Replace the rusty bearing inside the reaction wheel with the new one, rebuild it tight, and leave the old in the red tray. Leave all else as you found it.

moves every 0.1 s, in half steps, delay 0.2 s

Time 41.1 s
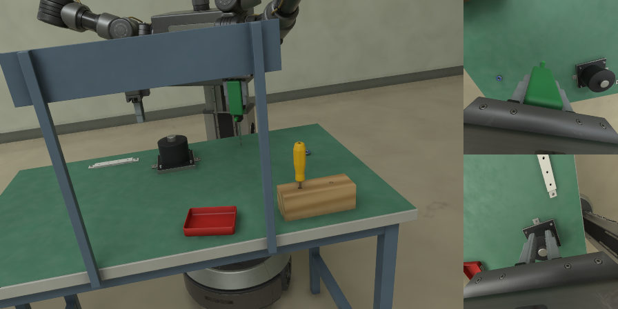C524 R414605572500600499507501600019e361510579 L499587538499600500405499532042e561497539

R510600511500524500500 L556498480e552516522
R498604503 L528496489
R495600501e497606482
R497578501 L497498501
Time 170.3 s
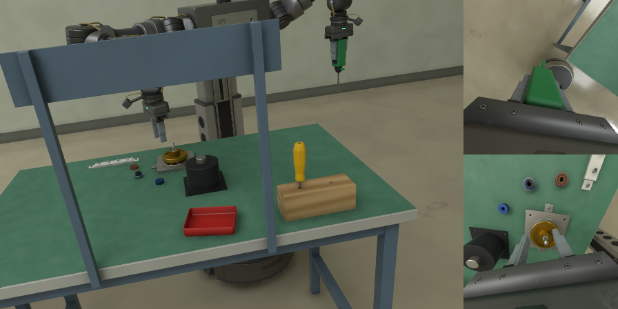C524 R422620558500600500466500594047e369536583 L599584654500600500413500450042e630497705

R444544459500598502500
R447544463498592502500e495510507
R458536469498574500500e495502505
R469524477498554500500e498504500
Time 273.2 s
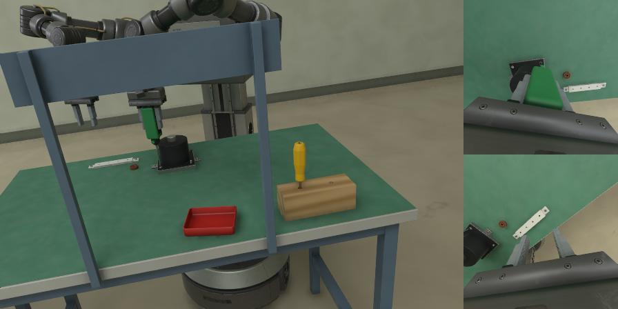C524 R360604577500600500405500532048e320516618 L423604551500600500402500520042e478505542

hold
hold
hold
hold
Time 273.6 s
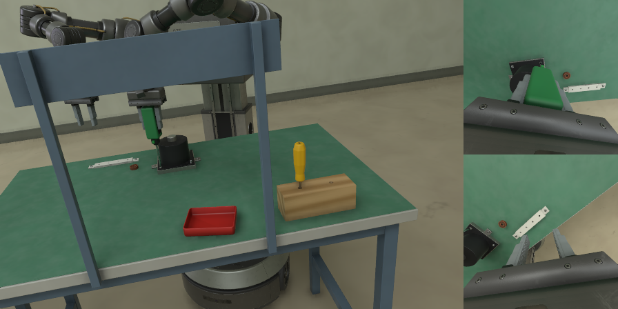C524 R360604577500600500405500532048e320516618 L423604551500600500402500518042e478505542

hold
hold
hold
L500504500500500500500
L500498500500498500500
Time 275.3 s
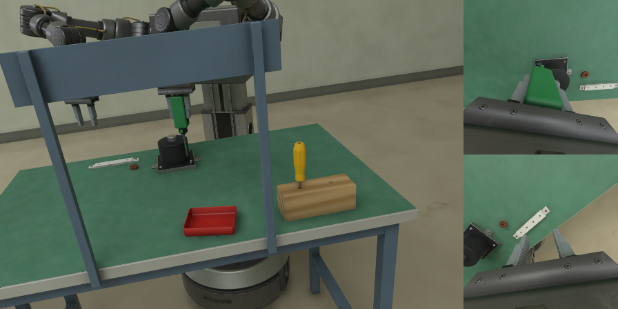C524 R360604577500600500405500532048e320516618 L449599554500600500401500514042e499499535

L502522501e491516495
L502518501e494514494
L502514501e495510497
Le497510498
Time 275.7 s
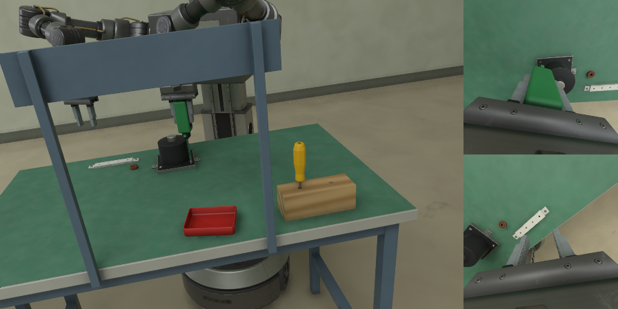C524 R359604577500600500405500532048e320516618 L449603555500600500401500514042e497501534

hold
hold
hold
L501514498502500501500
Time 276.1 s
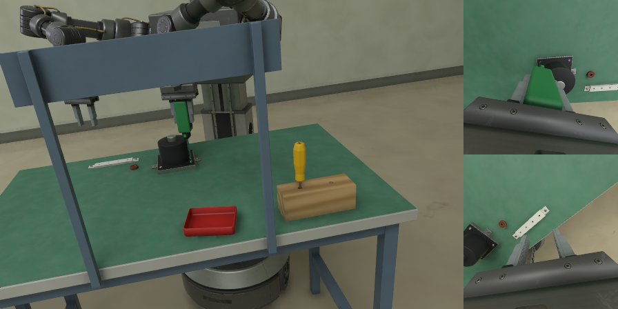C524 R359604577500600500405500532048e320516618 L449603555500600500401501514042e497501535

hold
hold
hold
hold
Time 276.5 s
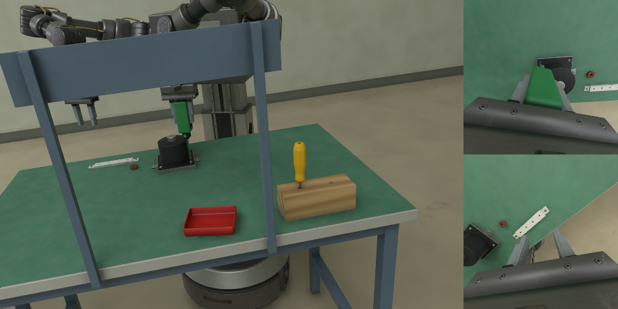C524 R360604577500600500405500532048e320516618 L449603555500600500401500514042e497501535

hold
hold
L500512500
L500512500
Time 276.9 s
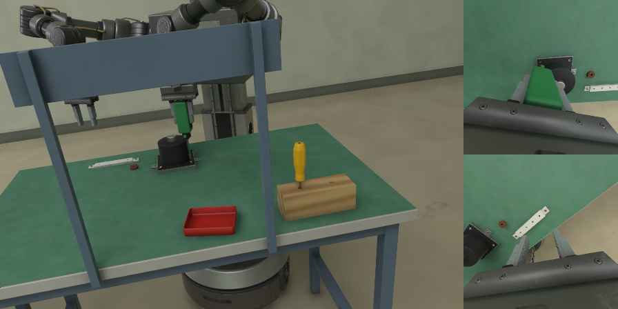C524 R360604577500600500405500532048e320516618 L449603555500600500401500514042e497501534

hold
L500512500
hold
L500512500
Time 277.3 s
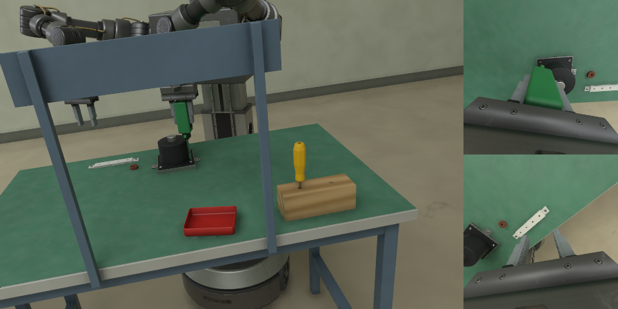C524 R359604577500600500405500532048e320516618 L449604555500600500401500514042e497502535

hold
L500512500
hold
L500512500
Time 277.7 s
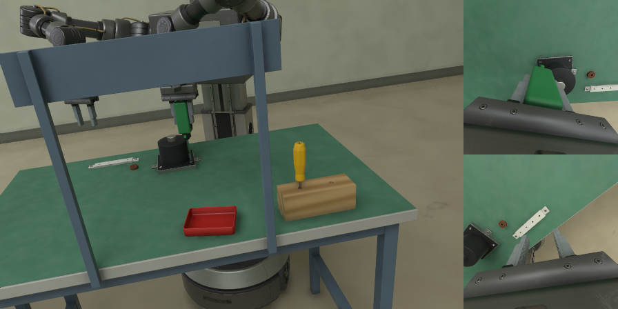C524 R360604577500600500405500532048e320516618 L449604555500600500401500514042e497502535

hold
L500512500
hold
L501512498
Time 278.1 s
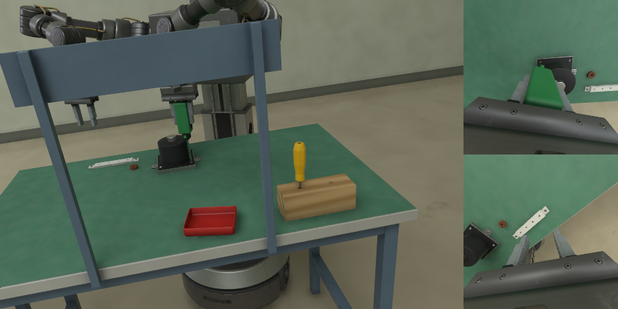C524 R360604577500600500405500532048e320516618 L449604555500600500401500514042e497502534

hold
L500512500
hold
hold
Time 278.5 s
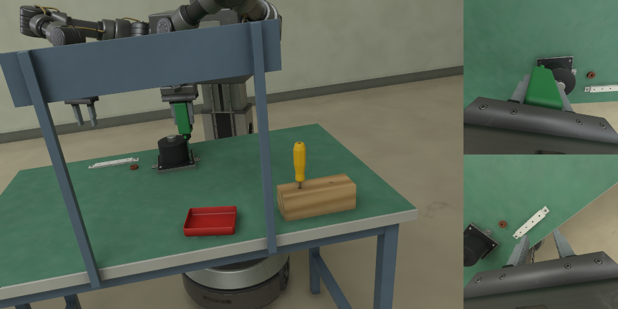C524 R360604577500600500405500532048e320516618 L449604555500600500401500513042e497502534

hold
hold
hold
hold
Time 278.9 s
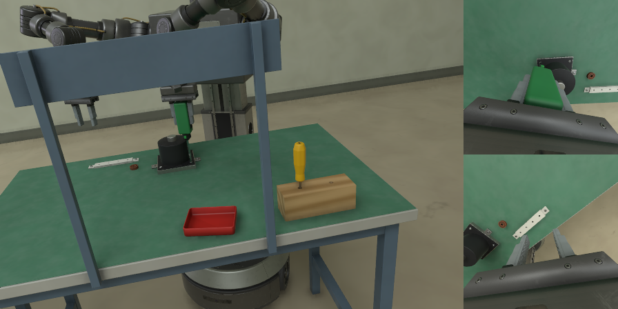C524 R359604577500600500405500532048e320516618 L449604555501600499401501512042e497502534

hold
hold
R526496488496500488460 L500504500502500501500
R556490478491500473460 L500498500502496501500
R585484468487500459460 L500492500502494501500
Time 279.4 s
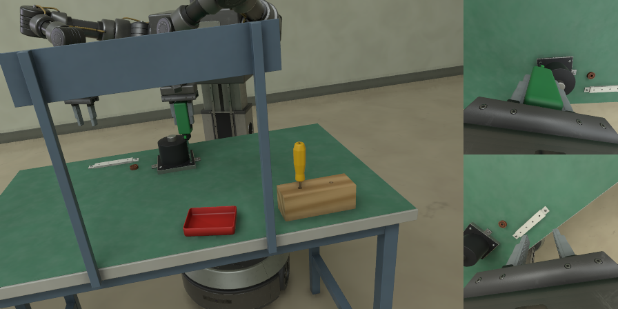C524 R361604576503600499405503532048e319516619 L449604555500600500401500512042e497502534

R604480465484500450465 L500484500500492500500
R615476462481500446500e483536516 L499470502500488500500
R616474463481500446500e489538507 L502460501500478500500
R617472462482500445500e490548501 L503448495500450500500
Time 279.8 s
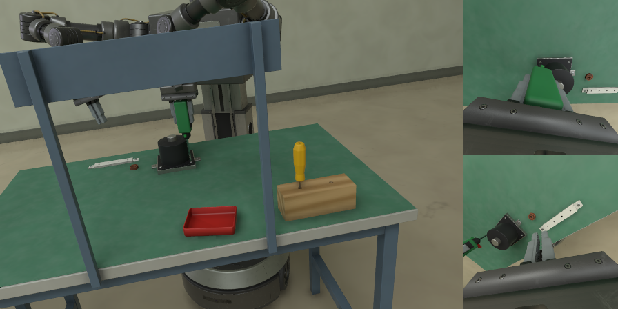C524 R381600569535593488412537530007e316522622 L449601555500600500400500506042e498500535

R616472461482500445500e490558496 L505440489500422500500
R612470458481500444500e497564489 L505434480500406500500
R611470460481500444500 L510434473500402500500
R609468464481500446500 L511436467500400500500e536470510
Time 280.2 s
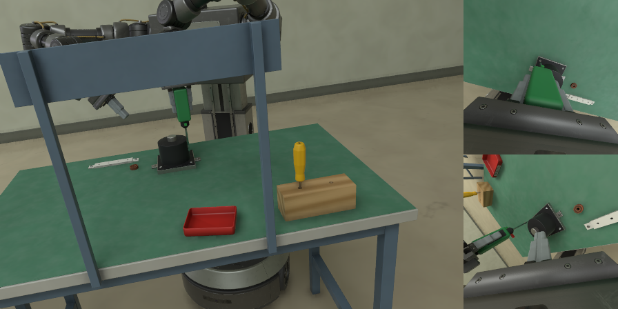C524 R406594561567571478433571523000e315533620 L450589553500600500410500457042e504493537

R605470463482500449500 L512442465500402500500e531476510
R584476470486502458500 L510454469500422500500e524482507
R566484477490502470500 L506468478500444500500e517488506
R565490479493500484500 L505482489500470500500
